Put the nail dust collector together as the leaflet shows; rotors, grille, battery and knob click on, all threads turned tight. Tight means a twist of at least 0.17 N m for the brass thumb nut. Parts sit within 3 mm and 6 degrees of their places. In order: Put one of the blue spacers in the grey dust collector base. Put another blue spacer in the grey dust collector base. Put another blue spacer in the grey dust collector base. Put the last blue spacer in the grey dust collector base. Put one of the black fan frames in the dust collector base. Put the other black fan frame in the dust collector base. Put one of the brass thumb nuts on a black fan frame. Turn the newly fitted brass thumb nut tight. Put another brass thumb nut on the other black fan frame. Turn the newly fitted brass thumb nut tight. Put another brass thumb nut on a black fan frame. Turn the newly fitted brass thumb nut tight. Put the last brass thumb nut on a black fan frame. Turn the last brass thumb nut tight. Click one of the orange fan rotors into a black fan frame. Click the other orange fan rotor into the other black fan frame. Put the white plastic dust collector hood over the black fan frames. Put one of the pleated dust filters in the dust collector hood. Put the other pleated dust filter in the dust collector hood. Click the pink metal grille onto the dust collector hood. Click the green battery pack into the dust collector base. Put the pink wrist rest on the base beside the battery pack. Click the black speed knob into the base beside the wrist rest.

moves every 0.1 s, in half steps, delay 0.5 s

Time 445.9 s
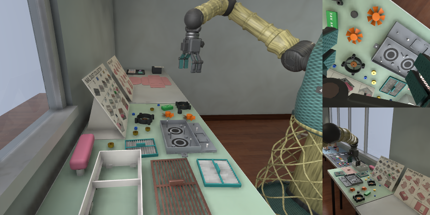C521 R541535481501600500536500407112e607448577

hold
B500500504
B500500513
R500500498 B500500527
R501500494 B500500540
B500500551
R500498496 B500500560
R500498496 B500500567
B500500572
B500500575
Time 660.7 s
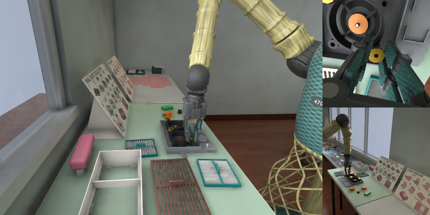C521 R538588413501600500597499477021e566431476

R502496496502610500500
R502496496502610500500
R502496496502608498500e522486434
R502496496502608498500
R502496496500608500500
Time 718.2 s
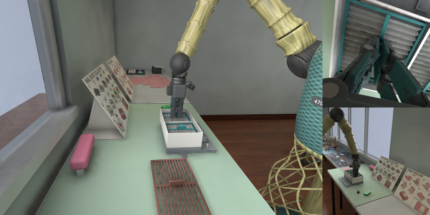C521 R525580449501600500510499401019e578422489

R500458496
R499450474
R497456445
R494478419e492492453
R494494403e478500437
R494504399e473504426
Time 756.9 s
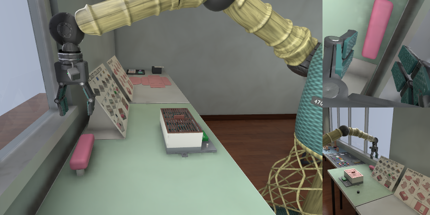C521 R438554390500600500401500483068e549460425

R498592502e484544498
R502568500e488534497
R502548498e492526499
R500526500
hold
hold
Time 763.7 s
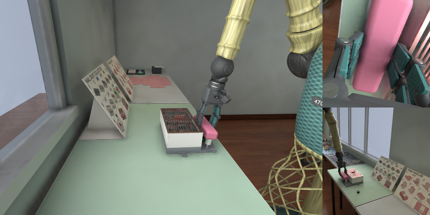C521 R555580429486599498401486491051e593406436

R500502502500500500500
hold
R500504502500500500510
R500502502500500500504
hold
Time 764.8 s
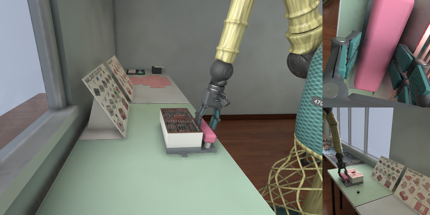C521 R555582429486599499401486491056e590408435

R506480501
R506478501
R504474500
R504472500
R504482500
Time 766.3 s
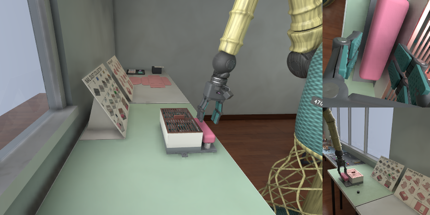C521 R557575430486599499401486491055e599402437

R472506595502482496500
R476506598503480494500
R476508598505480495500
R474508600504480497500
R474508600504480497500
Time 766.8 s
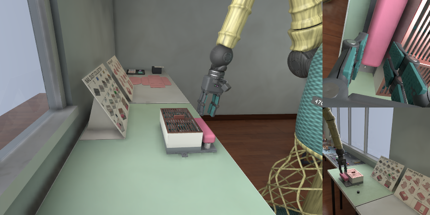C521 R554569440488599498402488483038e602399453

R474506600505482495500e499522593
R474508600505482495500e501526593
R472508599502480496500e504526585
R474510598502480496500e503528577
R477522590504482497500e492534567
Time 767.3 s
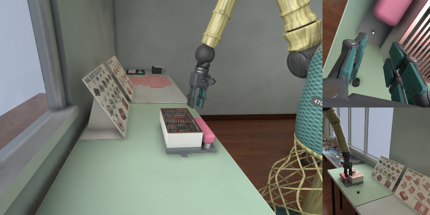C521 R547571467493600498406493465038e599404479

R478536578504484497500
R483550556502488496500
R490556535502494498500
R494552515
R498540504502498500500
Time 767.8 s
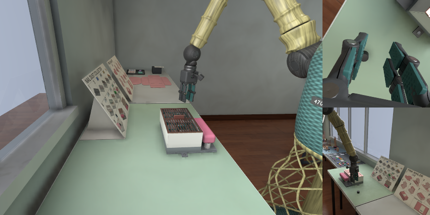C521 R541573491497600498413497450038e601410500

R500522500
hold
R500498498
hold
hold
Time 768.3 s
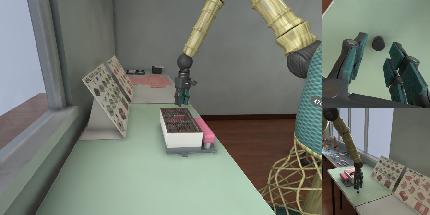C521 R538588505500600500418500443038e591422510

R500500500
R498508498
R495524495
R493534495
R497536496
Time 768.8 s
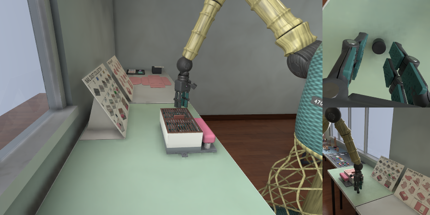C521 R538589505500600500418500442038e590423509

R500526498
hold
hold
R500500498
hold
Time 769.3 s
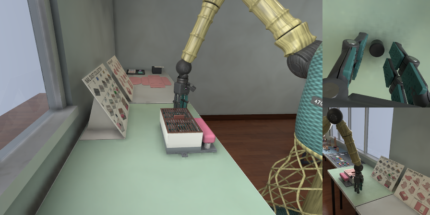C521 R537595504500600500418500442038e584427508

R500500498500500500473
hold
hold
R500498500
hold
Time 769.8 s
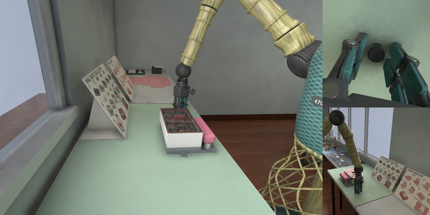C521 R537597504500600500418500442038e582428507

hold
hold
hold
hold
R502478496500498500500e519486506
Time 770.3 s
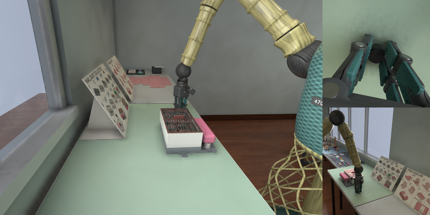C521 R537597504500600500418500442022e582428508

R503454488500492500500e537470507
R512438465500476500500e547458498
R520434440500462500500e548454488
R523434424502450500500e548454484
R526436419500444500500
R528440417500442500500
R528444417500442500500
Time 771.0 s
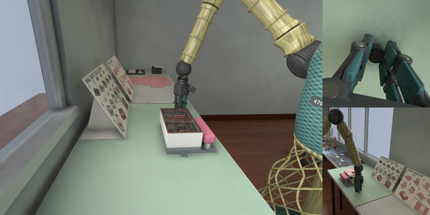C521 R537591502500600500421500438022e589422508

R527456411500440498500e530482504
R527474413500442498500e510496503
R521510428498450498500
R517540444498462500500
R511560463498476500500
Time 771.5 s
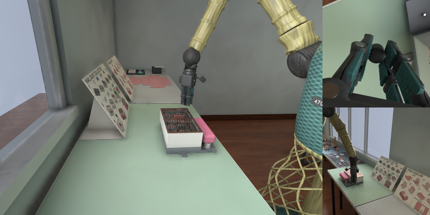C521 R544574481499600501460500408022e602411503

R507566479498486500500
R501562490
R500548496500498500500e454522462
R500524498e476512479
Re493502491
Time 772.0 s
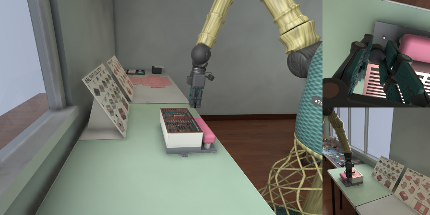C521 R549575462500600500505500400022e595412496

hold
R502500500
R500502500
R500512498
R500522496
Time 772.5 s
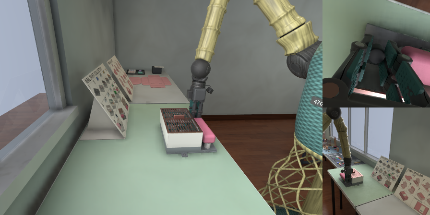C521 R550587460500600500509500400022e585417489

R498522498
R498518500
R500516500
R500516500e487512494
R500522500e481514488
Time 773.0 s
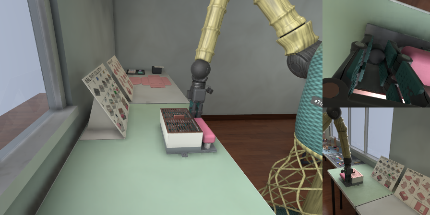C521 R550589460500600500509500400022e582418486

R500522500e480514481
R500522498e479512475
R500528500e474516469
R500530500e476516469
Re477518473
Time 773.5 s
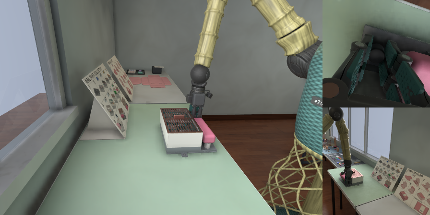C521 R550594460500600500509500400022e577421483

hold
hold
R500522500
R500512500
R500504500
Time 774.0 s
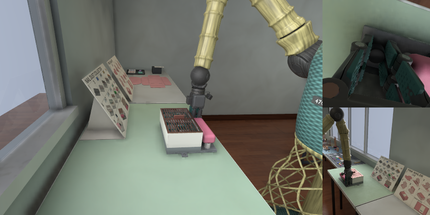C521 R550594460499600500509500400022e577422482

R500498500
R500496500
hold
hold
R500496500500500500510
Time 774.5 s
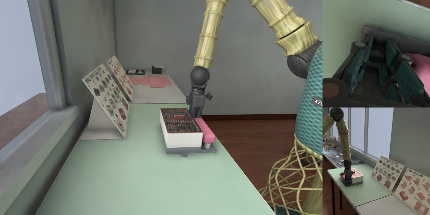C521 R550594460500600500509500400022e577422483

R500496500500500500505
hold
hold
hold
hold
R500488500
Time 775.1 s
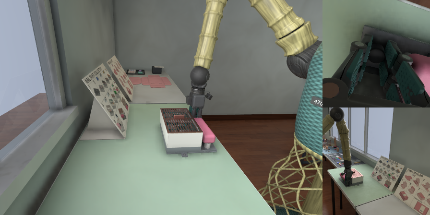C521 R550594460500600500509500400030e577421483

R500470500
R502448500
R502430500
R502428502
R500438500
R500460500
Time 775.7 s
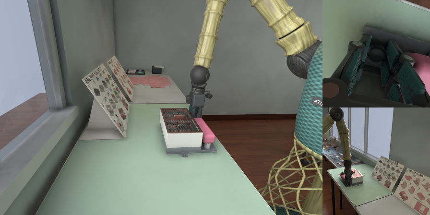C521 R549592460500600500509500400027e581420486

hold
R500498500
hold
hold
R511480507500500500540e525494523
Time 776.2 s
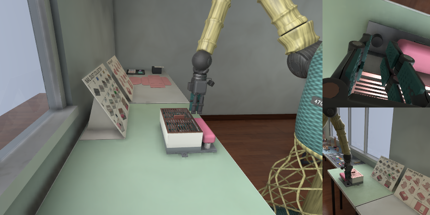C521 R550575460500600500509500400027e596412498

R524458517500500500540
R537438525500500500540
R543430525500500500540
R536438523500500500539e587482549
R526456517e564492538
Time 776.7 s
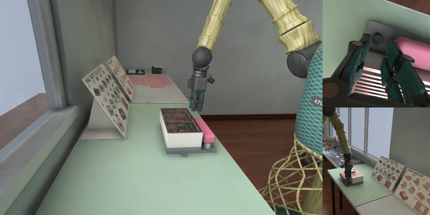C521 R550574460500600500509500400027e599411500

R513478510
R504494502
hold
hold
hold
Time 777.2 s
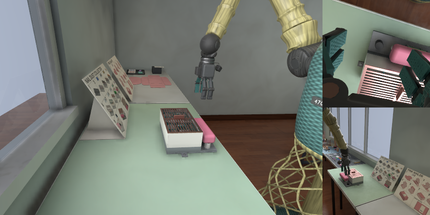C521 R559558466499600499509499400112e621406512

hold
hold
R500500498
hold
hold
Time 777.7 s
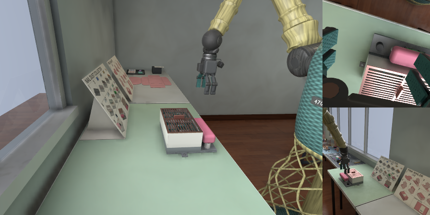C521 R560556467500600499509499400112e622406513

hold
hold
hold
hold
hold
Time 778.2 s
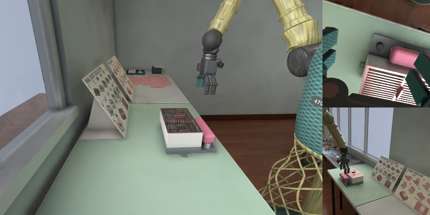C521 R560556467500600499509499400112e622406512

hold
hold
hold
hold
hold
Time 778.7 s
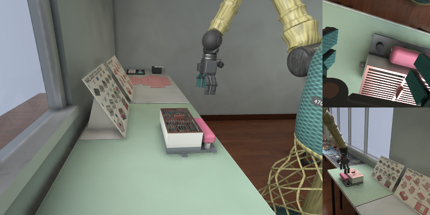C521 R560556467500600499509499400112e622406512

done
